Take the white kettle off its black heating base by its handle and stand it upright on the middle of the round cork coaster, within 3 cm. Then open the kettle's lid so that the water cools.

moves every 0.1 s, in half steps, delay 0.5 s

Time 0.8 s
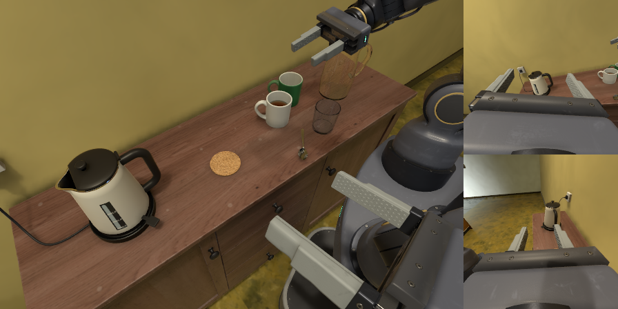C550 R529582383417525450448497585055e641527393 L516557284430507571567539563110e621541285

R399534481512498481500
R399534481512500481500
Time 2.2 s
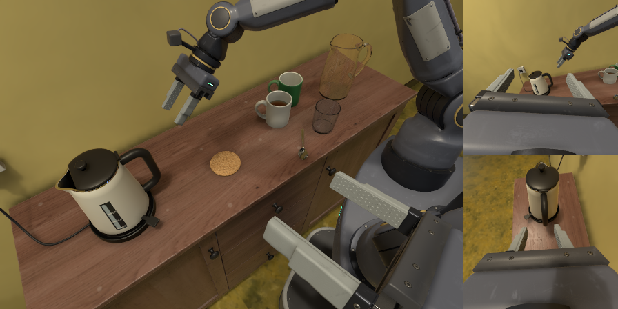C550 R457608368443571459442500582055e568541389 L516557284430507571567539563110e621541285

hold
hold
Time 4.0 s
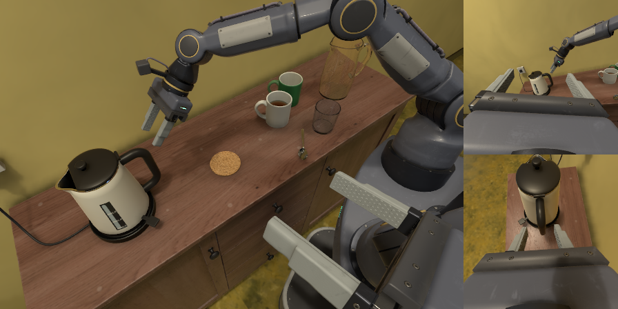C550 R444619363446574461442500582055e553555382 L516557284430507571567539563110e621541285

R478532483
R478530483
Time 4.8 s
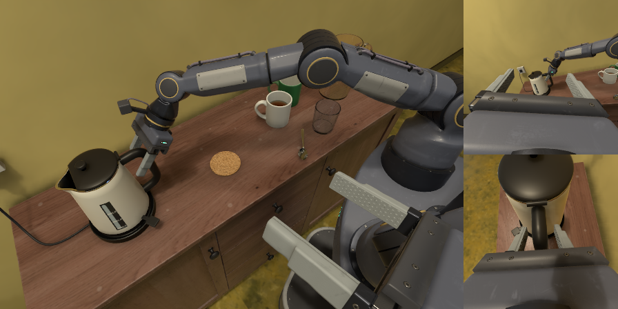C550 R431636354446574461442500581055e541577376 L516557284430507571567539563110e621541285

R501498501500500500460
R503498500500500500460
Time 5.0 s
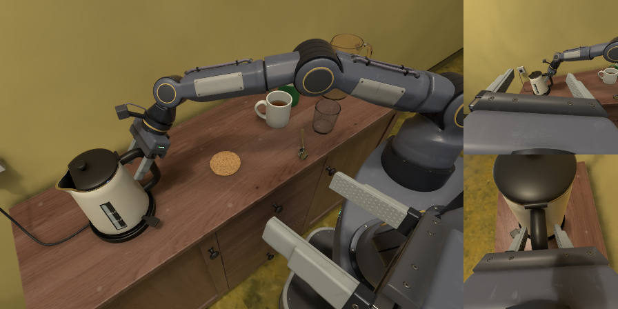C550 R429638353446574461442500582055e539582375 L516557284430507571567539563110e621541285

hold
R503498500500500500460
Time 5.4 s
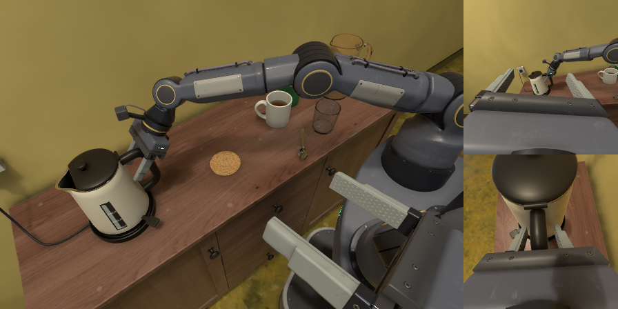C550 R429638353446574461442500582055e539583374 L516557284430507571567539563110e621541285

hold
hold
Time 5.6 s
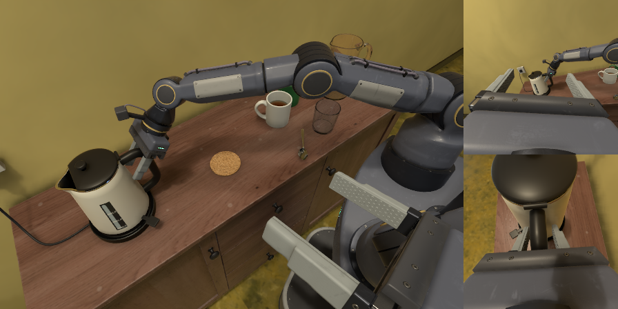C550 R429638353446574461442500582039e539583374 L516557284430507571567539563110e621541285

hold
R503482500499500501500
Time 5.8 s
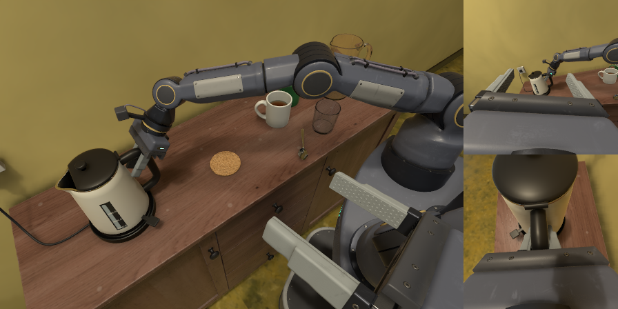C550 R429638353446574461442500582024e539583374 L516557284430507571567539563110e621541285

R503466500497500506500
R506446503
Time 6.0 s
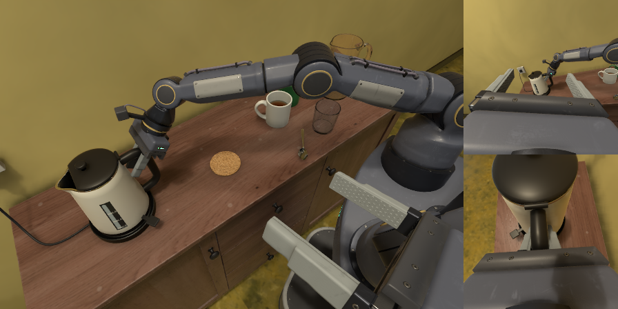C550 R429638353446574461442500582024e539583374 L516557284430507571567539563110e621541285

R509434505496500507500
R513434506
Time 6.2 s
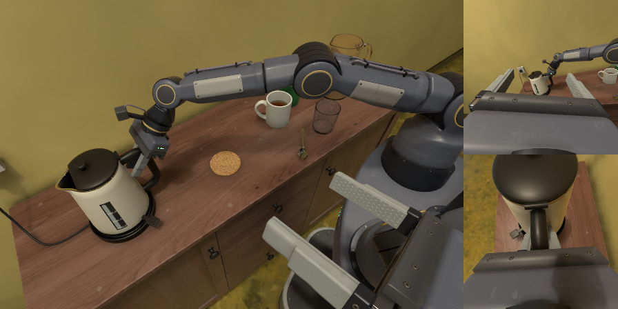C550 R429638353446574461442500582024e539583374 L516557284430507571567539563110e621541285

R507440504492500512500
R506458503
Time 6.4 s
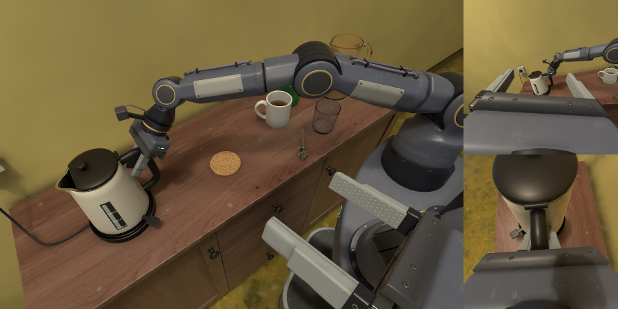C550 R429638353446575461442500582024e539583374 L515557284430507571567539563110e621541285

hold
hold
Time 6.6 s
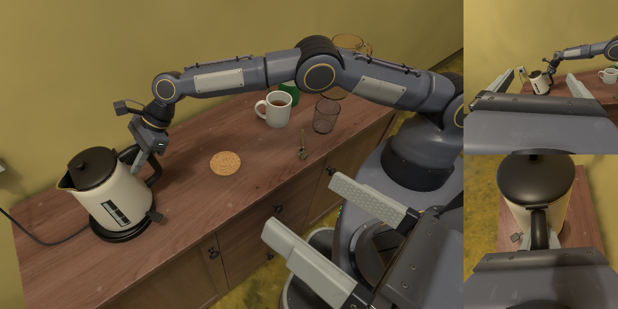C550 R430634353446575462442500582024e540580375 L515557284430507571567539563110e622541285

hold
R501488501495500509500
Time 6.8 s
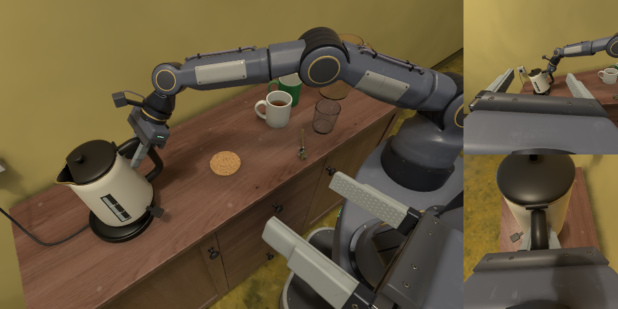C550 R431628354445574461442500582024e541576375 L516557284430507571567539563110e622541285

hold
R509486505 L499502501500500500460
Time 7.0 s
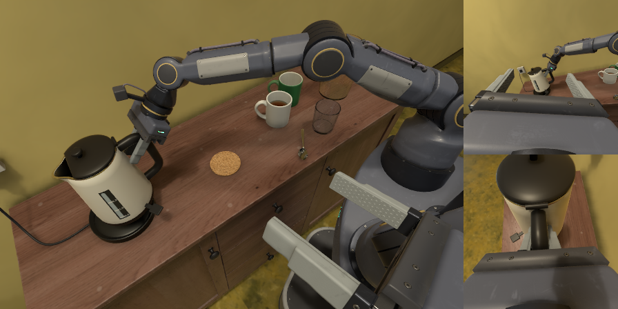C550 R432626354445574461442500582024e542573376 L516557284430507571567539563110e622541285

R519486509495502506500 L489508503500498497460
R535486518493504507500 L475516507500498494460
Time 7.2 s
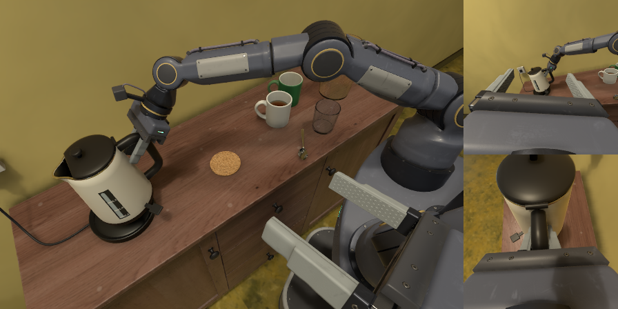C550 R432626354445573461442500582024e542573375 L515557284430507571567539563110e622541285

R552488526493506507500 L464524510498496493500
R567486534495508506500 L451534512498496490460
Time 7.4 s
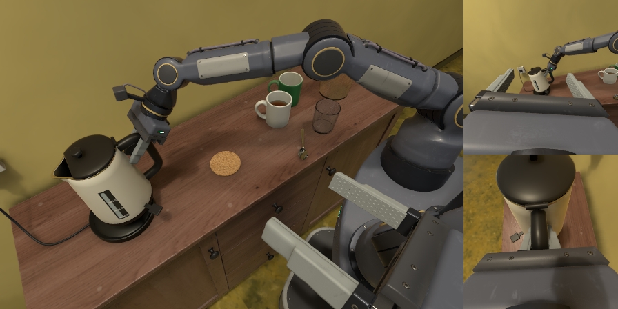C550 R432626354444573460442500582024e543573376 L516557284430507571567539563110e622541285

R577484537496510507500 L443542516497494489461
R583484540495512509500 L434548519496494486500
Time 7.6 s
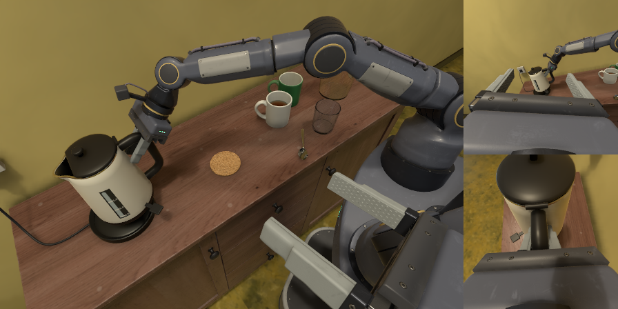C550 R433626355444573461442500582024e543571376 L515558284430507571567539563110e621541284

R584484541493512507500 L436550523496492483500
R581484541495512506500 L437554524496492483500
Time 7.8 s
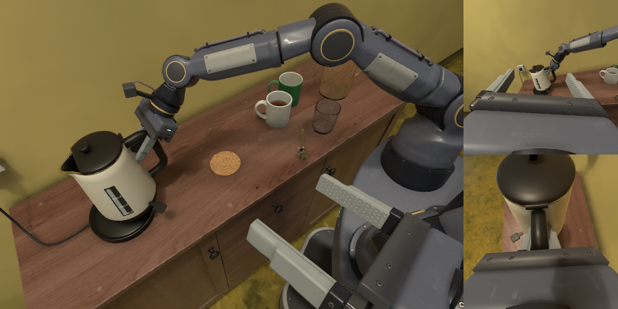C550 R437626357442571461444500583024e546566378 L511560285429509570568537563101e619539283

R581484541496514504500 L440556527496490483500
R583486540496514504500 L443560530495490482500
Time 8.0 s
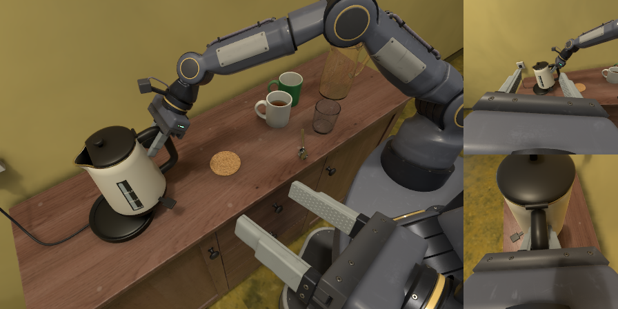C550 R444626360440571463447500585024e551558381 L505564286429512569568535564071e616537281

R584486538496514507500 L449562535495490482500
R583488540496516507500 L457564539496490480500
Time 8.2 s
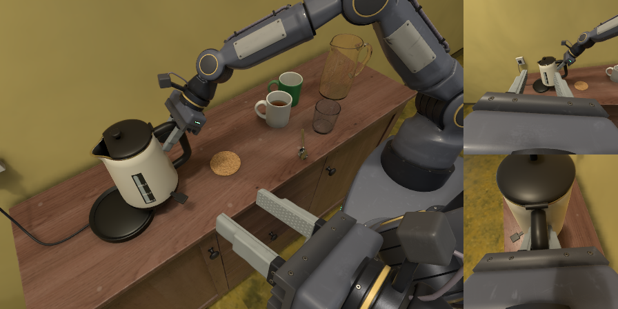C550 R455625365437570466452500588024e561547387 L496570289428519567569531565055e607531277

R583488540497516506500 L462566544495490479500
R581488539496514504500 L471568547495490479500
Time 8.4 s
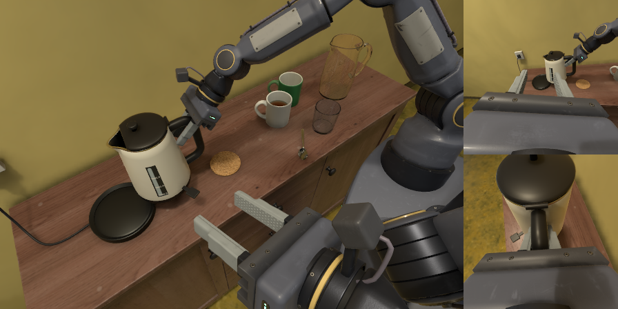C550 R461625368436570468456500590024e564545389 L491575291428523565569529567055e603530276

R581488539496514507500 L481570550495490479500
R577492537496514507500 L493570556496490478500
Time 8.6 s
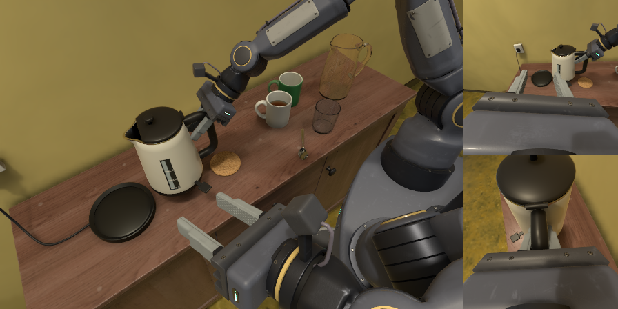C550 R470625372435570471461501592024e571540391 L485581294427529562568525568055e597528273

R565500532497512506500 L504566558495490479500
R546510520497508506500 L513562555496490480500
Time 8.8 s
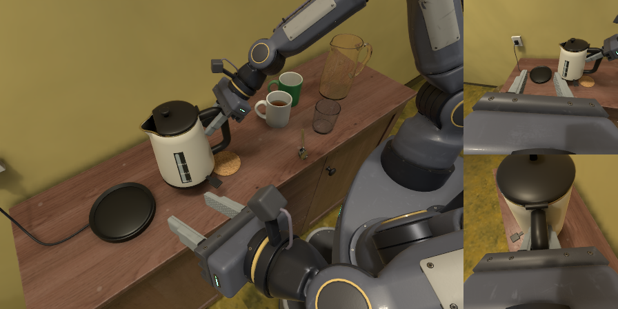C550 R481625378432570477468500595024e581535396 L479590300428537558568520571055e587525269

R525518512 L518554549496492483500e452496505
R512522505497502506500 L520546543498492485500e457494518
